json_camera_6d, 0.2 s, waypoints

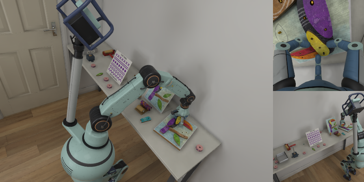R 324 220 1311, -6 76 65, 11 -64 76, 46, tips 0 -33 134, 28 15 133, -25 13 132. Base. Camera 981, 15 -76 -63
{"arm": {"position": [0.324, 0.220, 1.311], "rotation": [-0.992, -0.117, 0.042, 0.108, -0.640, 0.760], "gripper": 0.046, "thumb": [0.000, -0.033, 0.134], "index": [0.028, 0.015, 0.133], "middle": [-0.025, 0.013, 0.132]}, "base": [0.000, 0.000, 0.000]}

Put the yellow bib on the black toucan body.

{"arm": {"position": [0.325, 0.216, 1.307], "rotation": [-0.991, -0.128, 0.037, 0.111, -0.635, 0.764], "gripper": 0.052, "thumb": [0.000, -0.036, 0.135], "index": [0.030, 0.017, 0.137], "middle": [-0.029, 0.015, 0.134]}, "base": [0.000, 0.000, 0.000]}
